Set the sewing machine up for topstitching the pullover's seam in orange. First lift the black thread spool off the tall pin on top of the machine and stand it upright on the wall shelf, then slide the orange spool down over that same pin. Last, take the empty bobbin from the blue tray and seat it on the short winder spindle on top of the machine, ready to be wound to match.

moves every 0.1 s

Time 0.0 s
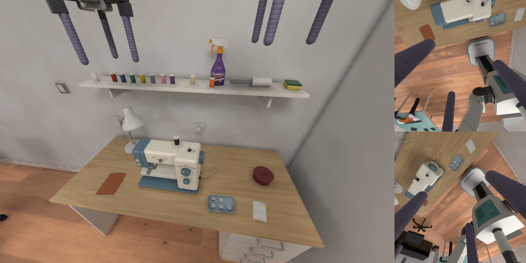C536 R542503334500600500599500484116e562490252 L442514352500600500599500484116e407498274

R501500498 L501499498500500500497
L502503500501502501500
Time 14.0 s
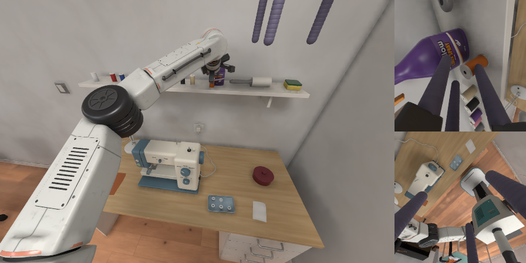C536 R542503333500600500599500484116e561490251 L522546438512562578490578439048e448539324

L499507502e503510504
L500505501
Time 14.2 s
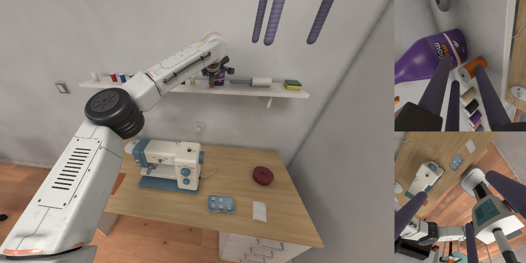C536 R542503333500600500599500484116e561490251 L522547439512562578490579439048e448540325

hold
L500501499500501500500
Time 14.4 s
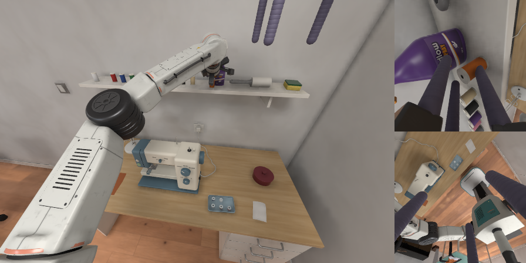C536 R542503333500600500599500484116e561490251 L522548440512562578490579439048e448541325

hold
hold
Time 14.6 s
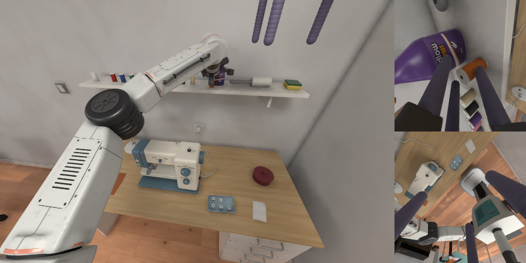C536 R542503333500600500599500484116e561490251 L522548440513562578490579439048e447541325

L500498498500500500483
hold
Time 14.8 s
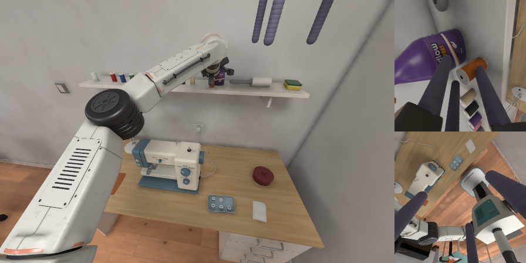C536 R542503333500600500599500484116e561490251 L522548440513562578490579439048e447541325

hold
hold
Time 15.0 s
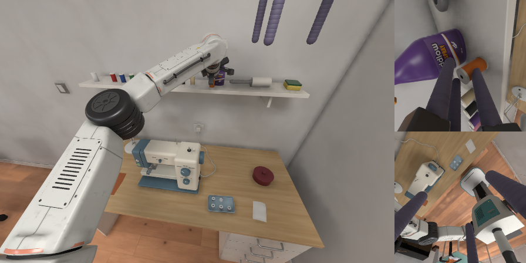C536 R542503333500600500599500484116e561490251 L522548440513562578490579439035e447541325

L499498498
L499490496
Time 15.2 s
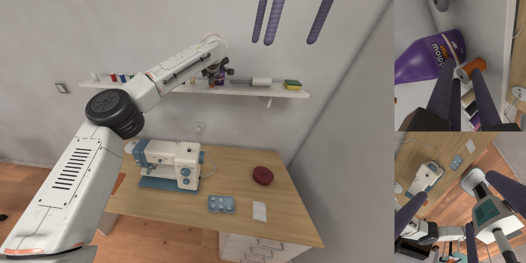C536 R542503333500600500599500484116e561490251 L522548440513562578490579439035e447541325

L497481493
L489483484500500500507
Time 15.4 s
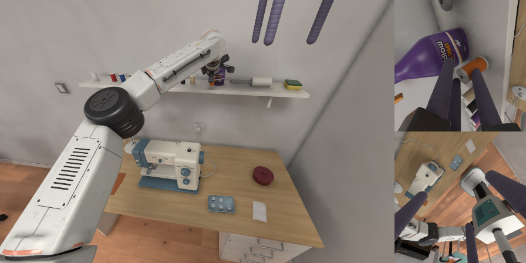C536 R542503333500600500599500484116e561490251 L522544438513562578490579439035e448539324

L479489475
L472496471e456499498
